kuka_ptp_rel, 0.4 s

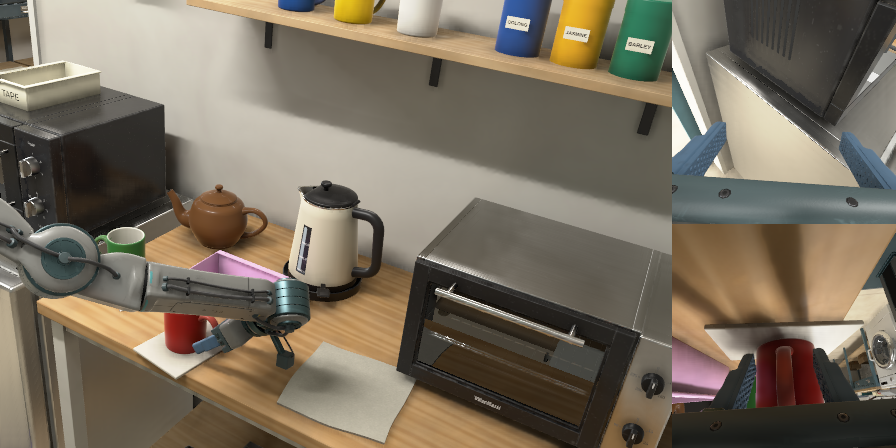R joints 35 43 27 72 -106 -129, 516 -593 894, -1 75 -67, -100 0 1, 55. L joints 16 48 62 -73 72 -81, 617 546 991, 56 -68 -47, -75 -66 4, 110. Torso joints 880. Camera -280 -1211 1649, 80 39 -45, 48 -87 10

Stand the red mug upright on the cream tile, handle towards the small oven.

R: PTP_REL {A1 -5.77, A2 4.64, A3 13.13, A4 4.18, A5 1.24, A6 6.33}
R: GRIP(109.6)
L: PTP_REL {A1 -0.21, A2 0.13, A3 0.23, A4 0.20, A5 -0.12, A6 0.02}
